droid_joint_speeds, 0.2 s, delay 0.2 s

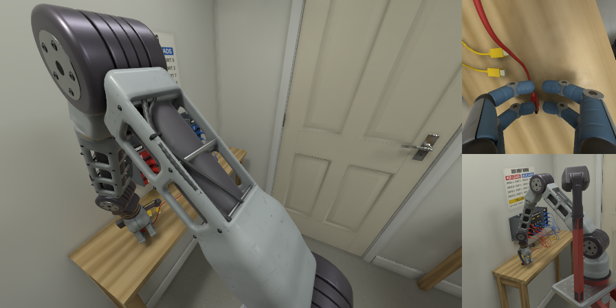R joints -18 39 116 -32 20 -131, 791 124 834, 18 -13 -97, -98 1 -19, 10, tips 18 -13 130, 18 13 130, -18 13 130, -18 -14 130. Torso joints 419. Base. Camera 276 131 1414, 65 -56 -51, -65 -76 0

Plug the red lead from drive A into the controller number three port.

[0.00, 0.03, -0.07, 0.12, 0.08, -0.09, 0.92, 0.000, 0.000, 0.000, 0.000, 0.000, 0.000, 0.000, 0.000, 0.000, 0.000, 0.006, 0.006, 0.000, 0.000, 0.000, 0.00]
